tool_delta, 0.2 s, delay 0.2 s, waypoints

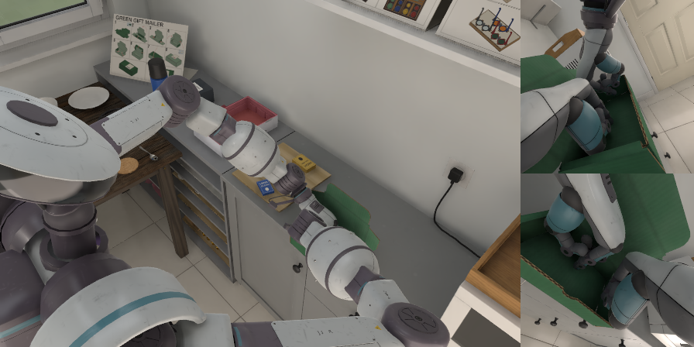R 248 1121 755, 24 93 -28, 79 -1 62, 0, tips 30 54 100, 27 57 153, 8 55 93. L 205 1139 848, 25 94 -22, -71 33 62, 0, tips 30 -55 100, 27 -62 154, 9 -55 93. Base. Camera 1958, -1 69 72, 100 1 0

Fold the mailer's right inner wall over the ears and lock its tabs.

R492502504502502503500t501500500i498504501m500500500 L500512513498500501500t500500500i501516493m500500500 B500500500
